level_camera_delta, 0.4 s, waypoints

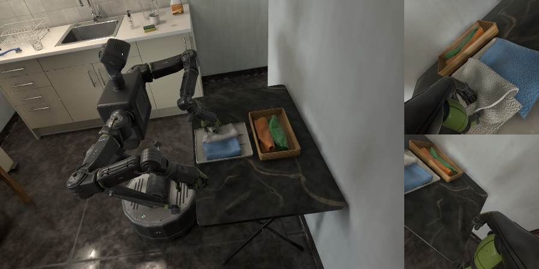R -166 850 667, 0 100 0, 99 0 16, 80, tips 15 -1 124, 24 94 126, 7 94 125, -10 41 66, -21 39 59. L -96 996 1134, 0 100 1, -100 0 0, 22, tips 15 -29 124, 24 -68 125, 6 -65 125, -10 -41 62, -22 -39 56. Base. Camera 1029, -10 66 74, 99 15 0

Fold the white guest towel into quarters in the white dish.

R500500500500500500499t500500500i500500500m500500500r500500500l500501500 L500476500500500500501t500502500i500499500m500499500r500500502l501500501 B500500500
